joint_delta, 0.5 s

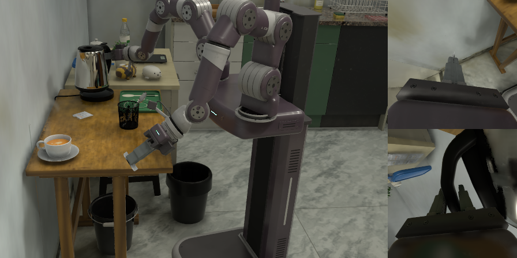R joints 67 39 41 72 -29 -50 25, 383 -729 929, 70 -67 -24, 72 67 18, 31. L joints 22 -12 73 99 137 36 -25, 466 257 914, 78 -11 -61, -52 -67 -54, 0. Torso joints 666. Base. Camera 696 1346 1512, -32 -85 -41, -94 33 4

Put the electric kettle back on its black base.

R549592444422472546599469 L502502500499499501500500 B500500500
